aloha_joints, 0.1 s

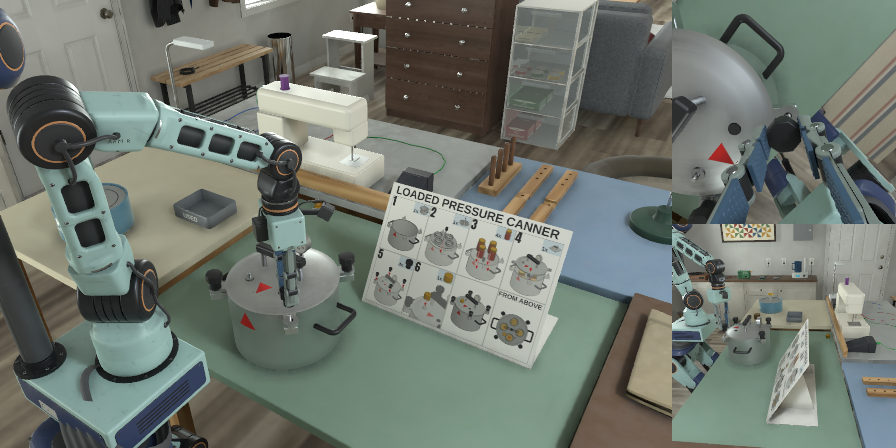R joints -32 -19 -60 131 -18 60 -161, 264 -175 992, 0 1 -100, -58 -82 0, 34. Torso joints 299. Base. Camera -410 -775 1692, 69 49 -53, 56 -83 -4
[-0.564, -0.326, -1.041, 2.291, -0.318, 1.049, -2.816, 0.24, 0.299, 0.000, 0.000, 0.000]

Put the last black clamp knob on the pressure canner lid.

[-0.611, -0.358, -1.087, 2.321, -0.367, 1.030, -2.776, 0.17, 0.299, 0.000, 0.000, 0.000]
